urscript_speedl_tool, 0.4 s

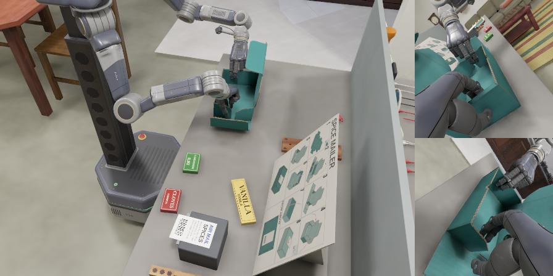R 66 887 1018, 24 97 -5, 20 0 98, 37, tips 15 21 124, 23 73 126, 6 73 125, -10 41 65, -21 39 58. L 106 896 1253, -1 96 -27, 19 27 94, 5, tips 17 -41 121, 23 -61 125, 6 -61 125, -10 -43 56, -22 -41 51. Base. Camera 942, -1 72 70, 100 1 0

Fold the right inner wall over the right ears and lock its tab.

speedl(in_tool([-0.014, -0.010, 0.003, 0.01, -0.03, 0.00]), a=5) # right
rq_move(157) # right
set_thumb([0.000, 0.000, 0.000]) # right
set_index([0.000, 0.000, 0.000]) # right
set_middle([0.000, 0.000, 0.000]) # right
set_ring([0.000, 0.000, 0.004]) # right
set_little([0.000, 0.000, 0.000]) # right
speedl(in_tool([0.000, 0.000, 0.000, 0.00, 0.00, 0.00]), a=5) # left
rq_move(255) # left
set_thumb([0.000, 0.000, 0.000]) # left
set_index([0.000, 0.000, 0.000]) # left
set_middle([0.000, 0.000, 0.000]) # left
set_ring([0.000, 0.000, 0.000]) # left
set_little([0.000, 0.000, 0.000]) # left
set_base([0.000, 0.000, 0.000])
